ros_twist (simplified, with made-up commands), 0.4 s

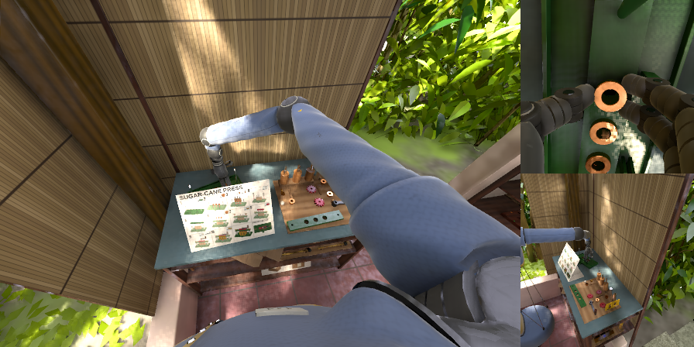R 868 45 50, 0 -3 -100, -94 -35 1, 25, tips 0 -23 176, 15 24 178, -15 23 177. Base. Head -13 46. Camera 137 -21 873, 68 -15 -72, -22 -98 0

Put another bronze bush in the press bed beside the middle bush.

twist: {linear: {x: -0.001, y: 0.001, z: 0.005}, angular: {x: 0.05, y: 0.01, z: 0.00}}
gripper: {position: 0.029}
thumb: {thumb_x: 0.000, thumb_y: -0.037, thumb_z: 0.009}
index: {index_x: 0.000, index_y: 0.029, index_z: 0.006}
middle: {middle_x: 0.000, middle_y: 0.028, middle_z: 0.006}
cmd_vel: {linear: {x: 0.000, y: 0.000}, angular: {z: 0.000}}
head: {pan: 0.00, tilt: 0.00}
